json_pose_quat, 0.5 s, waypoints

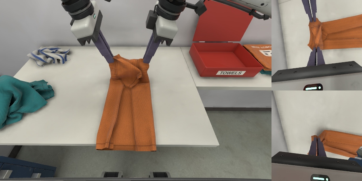R 520 -42 895, 13 24 -96, -99 1 -13, 4. L 519 98 897, 13 -24 -96, -99 -2 -13, 5. Base. Head 0 52. Camera 145 0 1173, 62 0 -78, 0 -100 0
{"right": {"position": [0.520, -0.042, 0.895], "rotation": [0.132, -0.703, 0.698, 0.039], "gripper": 0.004}, "left": {"position": [0.519, 0.098, 0.897], "rotation": [0.040, 0.702, -0.699, 0.135], "gripper": 0.005}, "base": [0.000, 0.000, 0.000], "head": [0.002, 0.902]}

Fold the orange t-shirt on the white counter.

{"right": {"position": [0.467, -0.042, 0.935], "rotation": [0.169, -0.700, 0.694, 0.003], "gripper": 0.000}, "left": {"position": [0.466, 0.098, 0.936], "rotation": [0.003, 0.700, -0.694, 0.171], "gripper": 0.000}, "head": [0.000, 0.901]}
